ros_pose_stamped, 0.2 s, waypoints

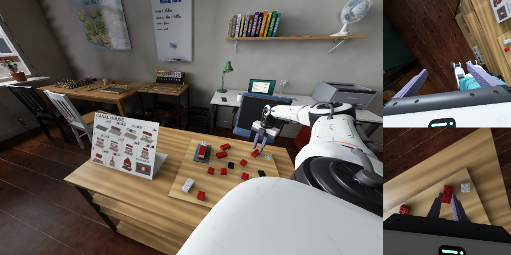R 203 -778 61, 0 0 -100, -98 20 0, 29. L 359 257 494, 0 0 -100, 0 -100 0, 128. Base. Head -49 33. Camera 128 -68 599, 55 -64 -55, -76 -65 0
right_pose: {position: {x: 0.2026, y: -0.7782, z: 0.0608}, orientation: {x: -0.634, y: 0.774, z: 0.002, w: 0.001}}
right_gripper: {position: 0.0286}
left_pose: {position: {x: 0.3585, y: 0.2569, z: 0.4936}, orientation: {x: 1.000, y: 0.001, z: 0.000, w: 0.000}}
left_gripper: {position: 0.1280}
base: {forward: 0.0000, left: 0.0000, turn_left: 0.000}
head: {pan: -0.861, tilt: 0.578}

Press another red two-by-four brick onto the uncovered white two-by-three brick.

right_pose: {position: {x: 0.2012, y: -0.7790, z: 0.0600}, orientation: {x: -0.631, y: 0.776, z: 0.001, w: 0.001}}
left_pose: {position: {x: 0.3586, y: 0.2571, z: 0.4930}, orientation: {x: 1.000, y: 0.001, z: 0.000, w: 0.000}}
head: {pan: -0.859, tilt: 0.577}
